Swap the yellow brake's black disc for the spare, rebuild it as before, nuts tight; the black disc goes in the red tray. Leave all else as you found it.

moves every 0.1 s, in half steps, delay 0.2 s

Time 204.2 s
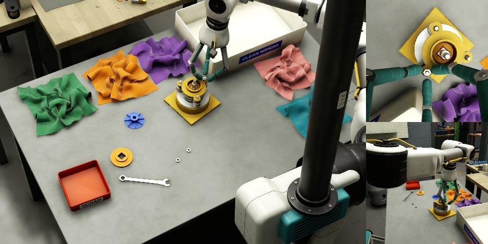C555 R534844526493600493419498559016t500485699i512507699m487507700e622765499

R498496498493592492500
R500498498492626492500
R500498498492640490500
R500498498492644490500
R498498498490644490500
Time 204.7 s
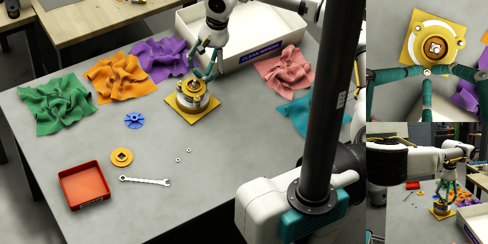C555 R534844526493600493457503590016t500486699i512507699m487507700e622764500

R498498498490644492500
R498498498490646492500
R500498498490646490500e500496500
R500498498490646490500
R498498498492644490500
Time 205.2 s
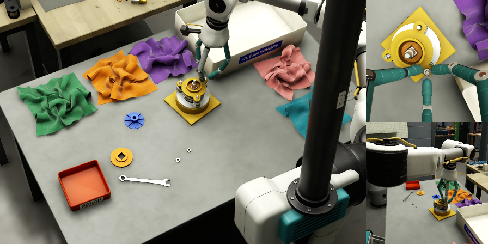C555 R534844526493600493556510583016t500486699i512507699m487507700e622764499

R498496498492644490500
R500496498492644490500
R500496498490646492500
R501498496490646492500
R499498496490646490500e498498500
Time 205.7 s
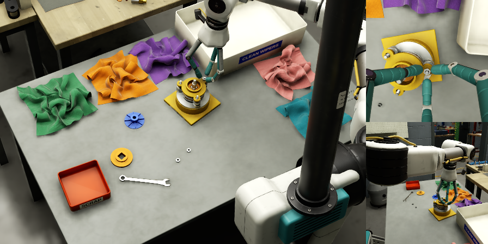C555 R534844526493600494600507494016t500486699i512507699m487507700e622763500

R498498498490646490500
R498496498490646490500
R500498498490644490500
R500498498490644490500
R498498498490644490500
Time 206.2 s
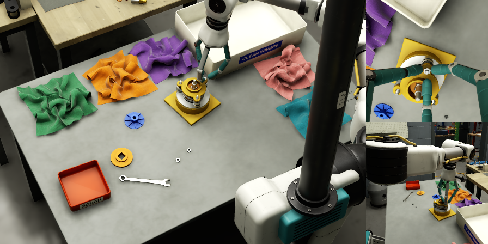C555 R534844526493600493545497411016t500486699i512507699m487507700e622763500

R498498498490646490500e498496500
R498498498492646490500
R500498498492646490500
R499498496490644490500
R500498498490644492500
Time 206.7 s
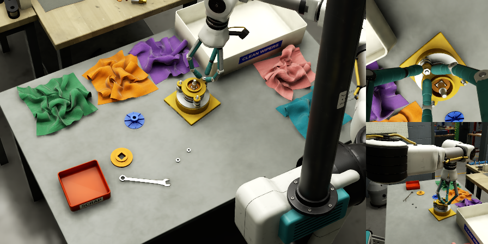C555 R534844526493600494446491416016t500486699i512507699m487507700e622762500

R498498498490646492500
R500496498492638492500
R498496498493600492500
hold
R498498498
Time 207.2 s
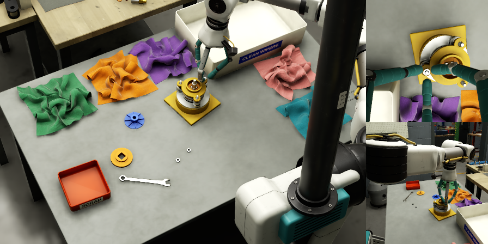C555 R534844526493600494400493502016t500486699i512507699m487507700e622762500

R500498498500506500500
hold
hold
hold
R498506498
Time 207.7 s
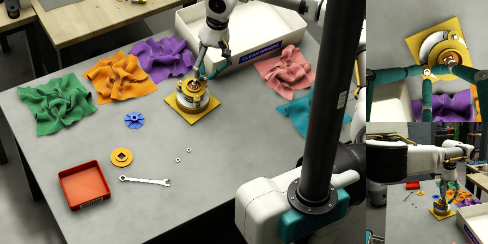C555 R534844526493600494402494518016t500486699i512507699m487507700e622762500

R498514498t500503500i498499500m502498500
R498514498t500505500i496498500m504497500
R498508498t500505500i496497500m504497500
Rt500501500i501500500m505498500
R500502498500492500500t500503499i498498499m504499499
R500502498503454503500t500507497i492496497m508496496e498500502
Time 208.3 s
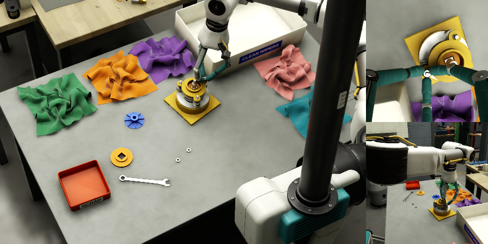C555 R534845526493600494402494518009t500489700i509505699m490505700e622763499

R501502496507410506500t500508497i491495497m508495496
R499502496509376508500
R499502496510362508500t500506498i493494497
R500500498510356508500i493493497m509497497
R500500498510354508500i495492498m509499497
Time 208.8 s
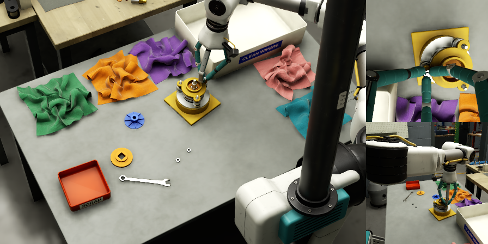C555 R534846526493600493403491478007t500491699i508506699m491504699e622763500

R500500498510354508500
R500500498510354508500e498500500
R500500498510354508500
R500498498510352510500
R499500496510354510500
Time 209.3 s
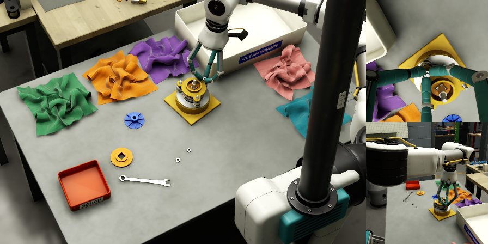C555 R534846526493600493468491405007t500491699i508505699m491504699e622764499

R501500496510354510500m511500497
R501500496510354508500
R501500496510354508500
R500500498510354508500
R500500498510356510500e500500500
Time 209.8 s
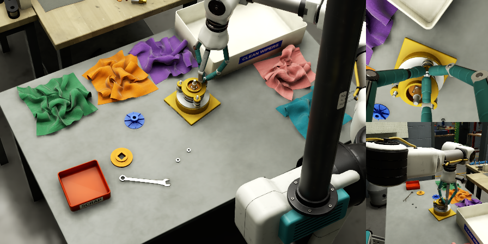C555 R534846526493600493566500425006t500491699i508504699m491505699e622764499

R500500498510356510500i492495497m508497497
R500500498510354510500
R500500498510354510500
R500500498510354508500
R500500498510356508500
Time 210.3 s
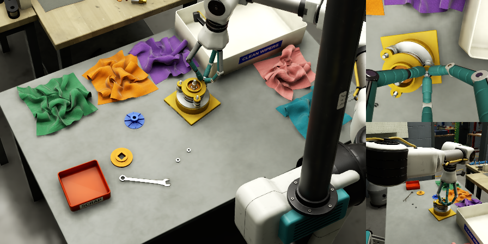C555 R533846526493600493598508519006t500491699i508504699m492505699e622764499

R500500498510356508500
R500500498510354510500
R500500498510354510500
R500500498510354510500e500500500
R500500498510354508500
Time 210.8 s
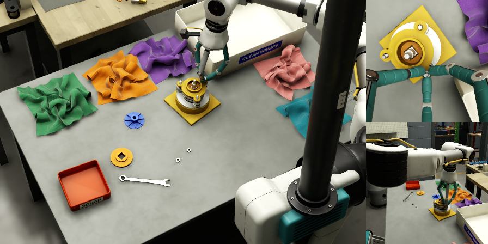C555 R533846526493600494533508594006t500490699i508504699m492505699e622765499

R500500498510354508500
R500500498510362508500
R500500498507402506500m507497498
R500498498503446503500t500504499i494496498m505498499
R500496498t500501499i498499499m502499499
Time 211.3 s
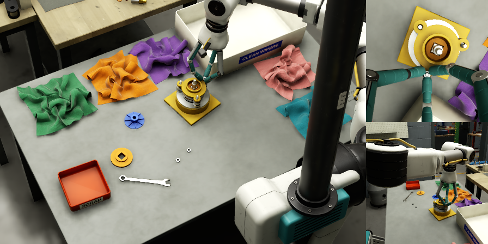C555 R534846526493600494435500576006t500490699i509504699m492505698e622765499

R498494498t500499500i501500500m499500500
R498488498t500499500
R498482498t500498500i502500500m499501500
Rm499501500
R500488498
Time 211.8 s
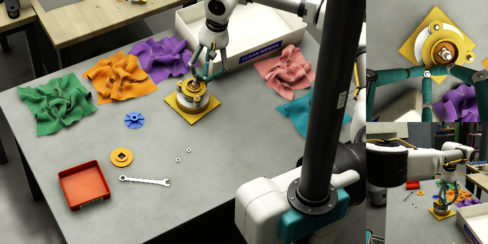C555 R534845526493600493419498559009t500489699i510505699m490505699e622765499

Ri501501500
Rt500499500m499500500
Ri501501500
Rt500499501m499501501
R498498498498522500500
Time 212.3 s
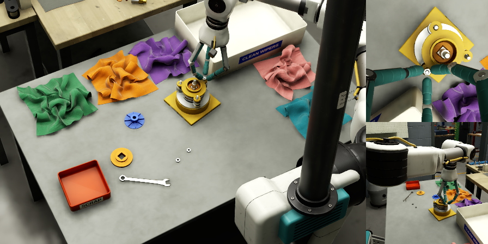C555 R534844526493600493419498559013t500487699i511506699m489506699e622764499

R498498498497564495500
R499498496493602492500
R499498496492624492500
R500498498492632492500e500498500
R500498498492636492500
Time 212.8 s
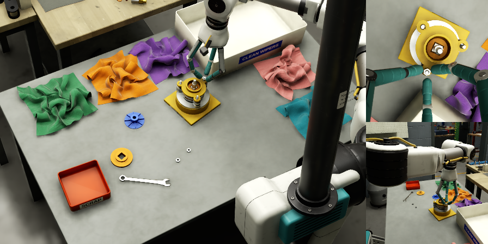C555 R534844526493600493446502584015t500486700i512507699m488507700e622764499

R500496498492636490500
R499498496492636490500
R498498498492636492500
R498498498492638492500
R500496498492638492500e500498500
